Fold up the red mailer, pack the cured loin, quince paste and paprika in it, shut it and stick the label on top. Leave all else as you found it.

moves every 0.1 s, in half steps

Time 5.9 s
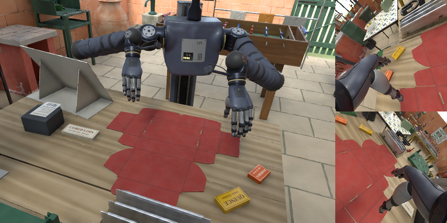C531 R470613476500600500509500400096t515488623i521606624m504606625r487607622l472604602e398591534 L558618430500600500491500600096t515512623i521394624m504394625r487393622l472396602e616603497

hold
R500494500 L500494500
R500482500e500482500 L500482500e500482500
R500466500e500464500 L500466500e500466500
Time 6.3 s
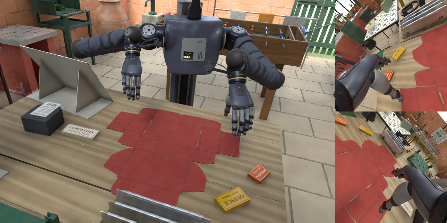C531 R469610476500600500509500400096t515488623i521606624m504606625r487607622l472604602e398590534 L558615430500600500491500600096t515512623i521394624m504394625r487393622l472396602e616601497

R502452502e500460496 L500452502e500456500
R502448502e503460494 L500448502e498454498
R500454500e500460498 L500454500e498456500
R500460500e500458502 L500460500e500460500
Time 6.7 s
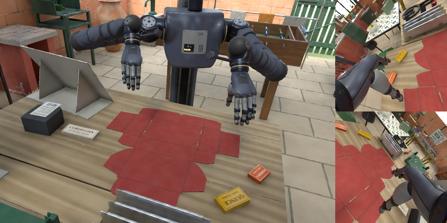C531 R470599476500600500509500400096t515488623i521606624m504606625r487607622l472604602e399581533 L558604430500600500491500600096t515512623i521394624m504394625r487393622l472396602e615591497

R500462500e500458502 L500462500e500460500
R500466500e498458504 L502466500e502462502
R500480500e497468506 L502480500e504474502
hold
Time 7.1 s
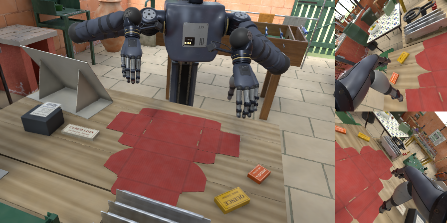C531 R470594476500600500509500400096t515488623i521606624m504606625r487607622l472604602e398572534 L558598430500600500491500600096t515512623i521394624m504394625r487393622l472396602e616583497

hold
hold
hold
hold
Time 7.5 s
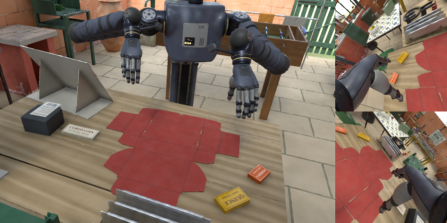C531 R470594476500600500509500400096t515488623i521606624m504606625r487607622l472604602e398572534 L558598430500600500491500600096t515512623i521394624m504394625r487393622l472396602e616583497

B500500497
B498500490
B497500479
R498500504 L496498501 B495500468
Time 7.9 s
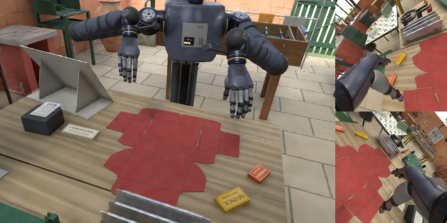C531 R465594479500600500505500400096t515488623i521606624m504606625r487607622l472604602e397572539 L551598430500600500495500600096t515512623i521394624m504394625r487393622l472396602e613583495

B494500458
B492500450
R498498502 L498500502 B491500443
B490501436
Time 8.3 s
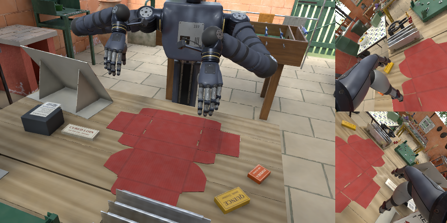C531 R449594495500600500489500401096t515488623i521606624m504606625r487607622l472604602e391571563 L526598432500600500511500599096t515512623i521394624m504394625r487393622l472396602e599583487

B489501430
L498498502 B489501426
R500500502 B489501424
B488501422
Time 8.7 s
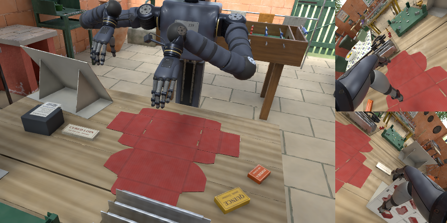C531 R430594521500600500466500406096t515488623i521606624m504606625r487607622l472604602e390571599 L491598442500600500534500594096t515512623i521394624m504394625r487393622l472396602e575583479

B488501422
B488501423
B488501427
B489501431
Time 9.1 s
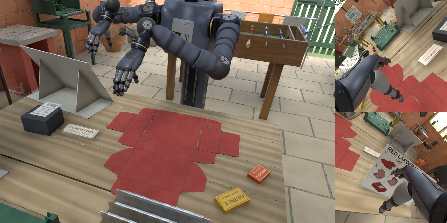C531 R419594551500600500445500416096t515488623i521606624m504606625r487607622l472604602e398571637 L459598461500600500555500584096t515512623i521394624m504394625r487393622l472396602e549583477

B490501436
B491501443
L502500498 B493501451
B494500459
